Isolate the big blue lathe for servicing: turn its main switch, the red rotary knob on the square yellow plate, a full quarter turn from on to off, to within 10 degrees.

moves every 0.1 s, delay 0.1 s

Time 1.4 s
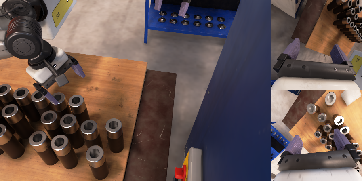C552 R451629353530595500438519424094e358598338 L531630445477584451407467486094e513624537

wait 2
R502501501502498500500
R506503503506495499500
R510506504510493498500
R514507505513491496500
R518507506516488494500
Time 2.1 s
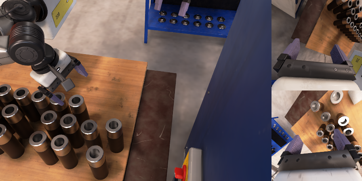C552 R455631355532593515446531421094e360600336 L531630445477584451407467486094e513624537

R523507507518487491500
R528507505520487488500
R532506503522488485500
R536506499522490482500
R539506493520493480500
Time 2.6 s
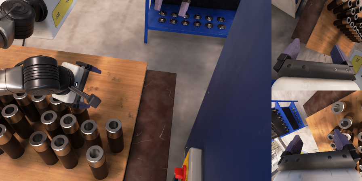C552 R470635357544572554475567430094e368608332 L531630445477584451407467486094e513624537

R542507487518497478500
R545509480516502477500
R547514473513507477500
R547519467509511479500
R544524462504515482500
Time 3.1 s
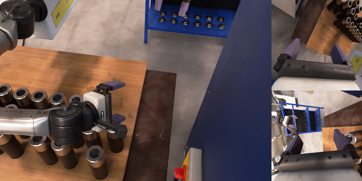C552 R493640346568534565504587451094e381617328 L531630445477584451407467486094e513624537

R541529458500517485500
R536533456496518489500
R531535456493519492500
R525535458491518495500e520509498
R519534461490517498500
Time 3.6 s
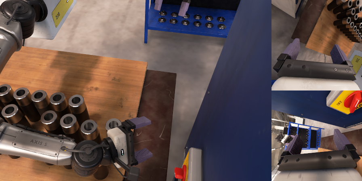C552 R510657324589523539504582443094e393623326 L531630445477584451407467486094e513623537

R515531464490515500500
R511528469491512502500e514505499
R507522475492510502500e514498499
R505514480493508502500e511496499
R502511487495505502500
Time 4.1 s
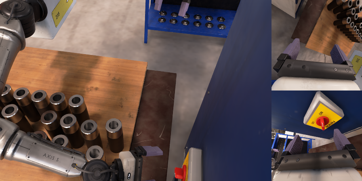C552 R516669310594528518491573433094e400625326 L531630445477584451407467486094e513624537

R501507494
R500503498499501501500
hold
hold
hold
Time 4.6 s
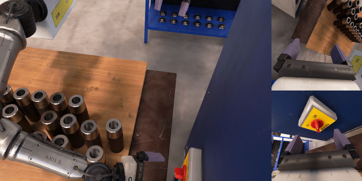C552 R516671307594530513487571430094e402625326 L531630445477584451407467486094e513624537

R508504503500500500460
R517508505500501500460
R525511507500501499460
R526511506
R523510505500500500460
R520507504500500500460
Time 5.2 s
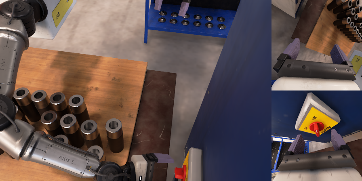C552 R526676309595529513487571431071e413629328 L531630445477584451407467486094e513624537

R514506502500501500460
R509504501500501500460
R504501500500500500460
R501500501500500500461
hold
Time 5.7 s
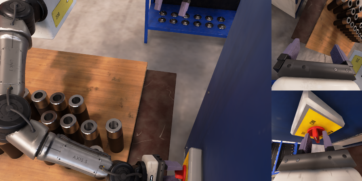C552 R531678310595529513487571431026e417630328 L531630445477584451407467486094e513624537

R500500500
hold
R500499500499500500500
R500499500494500502500
R500499500487500503500
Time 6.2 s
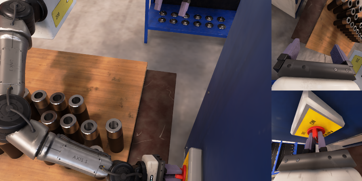C552 R531678310595530512487570430012e417630328 L531630445477584451407467486094e513624537

R500499500482500504500
R500499500481500504500
R500499500480500504500
R500499500480500504500
R500499500480501504500
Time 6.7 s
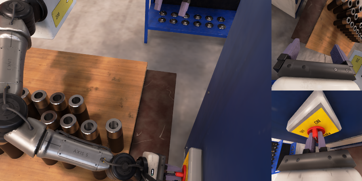C552 R531678310593538501484542411012e416628328 L531630445477584451407467486094e513624537

R500499500480501504500
R500499500480501504500
R500499500480501504500
R500499500480501504500
R501499501480501505500
